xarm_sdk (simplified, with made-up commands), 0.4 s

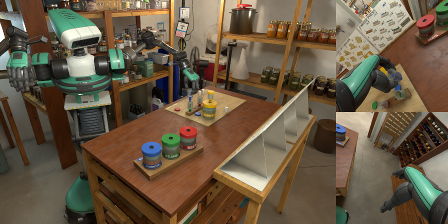R 375 -211 358, 0 0 -100, 100 0 0, 96, tips 15 -12 123, 21 106 124, 4 106 125, -13 107 122, -28 104 102. L 293 598 193, 0 0 -100, -90 -44 0, 26, tips 14 -26 124, 25 -66 125, 5 -66 125, -10 -43 56, -22 -42 51. Base. Camera 1440 76 686, -85 28 -45, 31 95 0
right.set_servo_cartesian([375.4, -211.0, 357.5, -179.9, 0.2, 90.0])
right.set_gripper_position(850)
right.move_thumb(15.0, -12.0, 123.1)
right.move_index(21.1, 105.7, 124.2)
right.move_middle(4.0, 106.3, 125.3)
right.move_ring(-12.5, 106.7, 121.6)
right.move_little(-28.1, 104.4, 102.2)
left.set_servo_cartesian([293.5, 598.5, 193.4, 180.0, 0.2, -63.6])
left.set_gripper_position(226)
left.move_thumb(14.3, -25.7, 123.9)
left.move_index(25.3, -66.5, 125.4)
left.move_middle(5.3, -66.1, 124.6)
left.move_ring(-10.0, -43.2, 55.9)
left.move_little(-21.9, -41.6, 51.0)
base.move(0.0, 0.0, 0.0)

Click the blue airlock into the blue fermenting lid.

right.set_servo_cartesian([375.4, -211.0, 357.6, -179.9, 0.1, 90.0])
left.set_servo_cartesian([366.6, 529.9, 198.6, 179.9, 0.1, -64.1])
left.set_gripper_position(95)
left.move_thumb(19.8, -66.6, 105.0)
left.move_index(20.1, -42.6, 115.5)
left.move_middle(5.2, -48.0, 116.6)
left.move_ring(-10.2, -43.5, 55.6)
left.move_little(-21.5, -41.6, 51.0)
base.move(0.0, -0.1, 0.0)
